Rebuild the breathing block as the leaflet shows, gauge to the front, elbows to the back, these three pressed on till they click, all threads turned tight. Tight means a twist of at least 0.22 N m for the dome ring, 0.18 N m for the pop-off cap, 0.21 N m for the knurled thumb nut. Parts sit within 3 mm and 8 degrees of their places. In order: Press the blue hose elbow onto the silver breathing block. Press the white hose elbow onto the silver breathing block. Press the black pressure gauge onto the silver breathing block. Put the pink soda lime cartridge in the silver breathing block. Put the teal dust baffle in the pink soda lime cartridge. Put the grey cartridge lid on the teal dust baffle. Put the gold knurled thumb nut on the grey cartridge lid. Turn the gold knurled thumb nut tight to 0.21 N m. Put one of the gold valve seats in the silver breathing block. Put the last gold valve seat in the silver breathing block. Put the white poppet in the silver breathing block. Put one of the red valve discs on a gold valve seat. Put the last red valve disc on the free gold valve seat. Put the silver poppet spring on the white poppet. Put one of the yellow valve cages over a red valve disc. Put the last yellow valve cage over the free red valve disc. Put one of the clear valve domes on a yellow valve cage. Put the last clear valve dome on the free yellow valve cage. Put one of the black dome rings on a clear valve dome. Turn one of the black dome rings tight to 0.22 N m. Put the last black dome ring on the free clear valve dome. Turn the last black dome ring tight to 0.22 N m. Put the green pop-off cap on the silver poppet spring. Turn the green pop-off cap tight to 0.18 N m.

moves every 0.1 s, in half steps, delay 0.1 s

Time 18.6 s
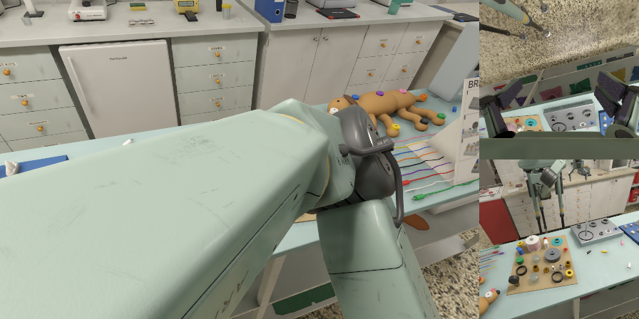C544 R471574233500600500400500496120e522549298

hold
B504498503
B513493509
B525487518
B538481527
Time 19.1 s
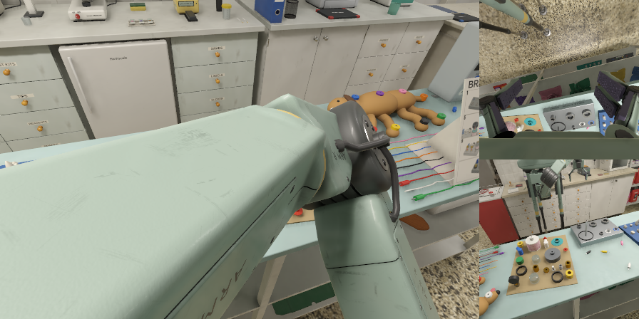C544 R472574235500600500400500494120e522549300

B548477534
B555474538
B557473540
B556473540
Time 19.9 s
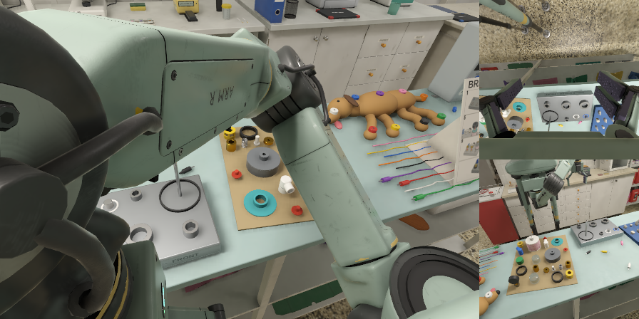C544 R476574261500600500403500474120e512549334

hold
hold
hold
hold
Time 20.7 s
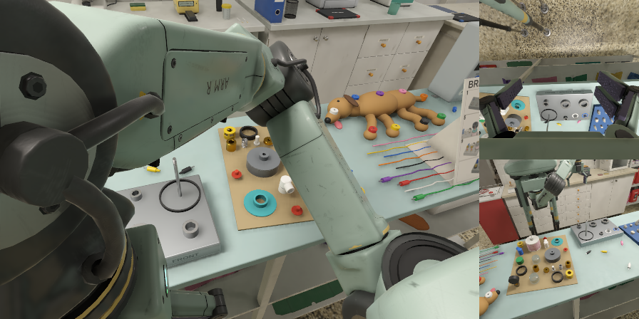C544 R476574262500600500404500473120e510549337

R519500521500514500500
R533502536500524500500
R545508550500532500460
R549512557500538500460
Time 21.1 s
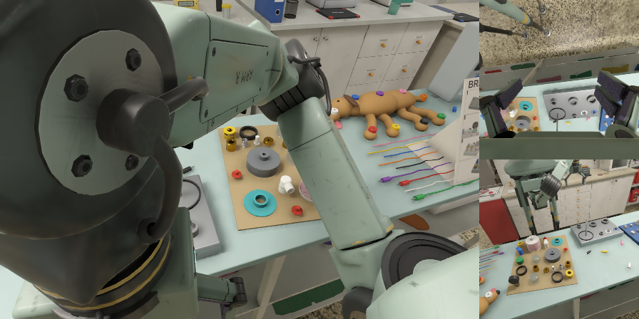C544 R481574268500600500401500485120e516549341

R550514559500538500460
R550514559500538500460
R551514560499540498460
R551514560501540497460
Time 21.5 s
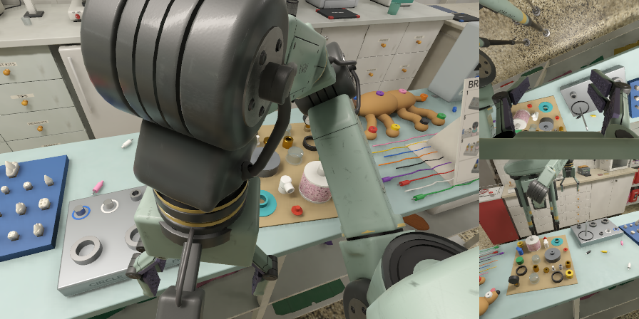C544 R491577280499600500401499513098e532553350

R551516560501538497460
R549516557502536499460
R549516557500538500500
R552516558500540500500e616514500
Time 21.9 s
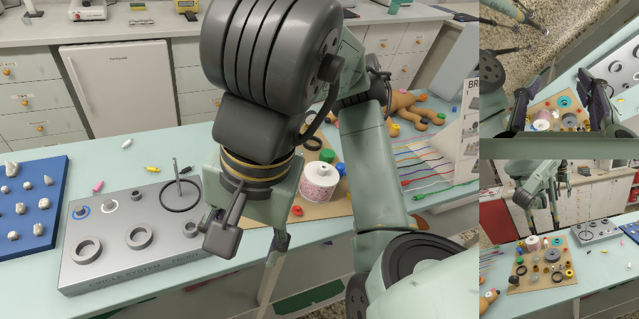C544 R502581293499600500408499540061e551558356

R552516558501538497500e624504486
R549516557501538497500e627500472
R548516558500538500500e619506466
R549516557500538500500e618506457
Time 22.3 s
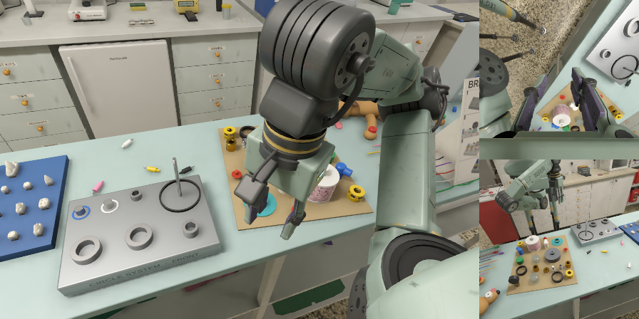C544 R513584305500600500424500565044e576561354

R553516559502538499500e611508449
R550516559502538499500e602504441
R550516559502538499500e596504438
R550518559500538500500e590498427
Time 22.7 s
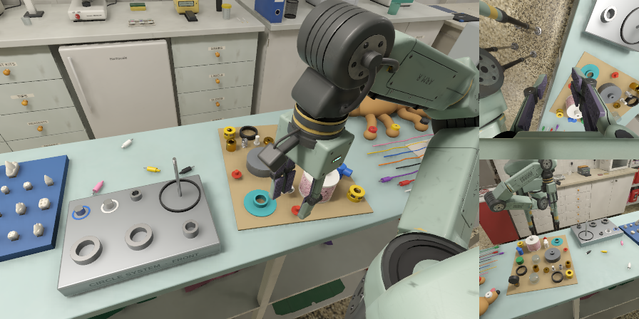C544 R523588318500600500445500583044e600563344

R550518559500538500500e576504432
R550516559502540499500e563506438
R550516559502538499500e555496431
R551518560502540499500e550498434
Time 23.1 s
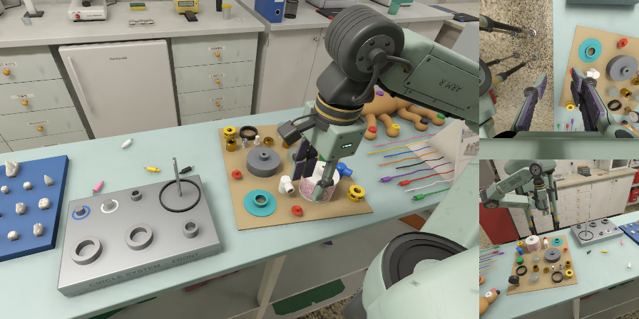C544 R534591330500600499471500596044e617564330

R549518557502538499500e537508453
R550518559502538499500e530514464
R550518559500538500500e527498454
R549518557500538500500e523482445
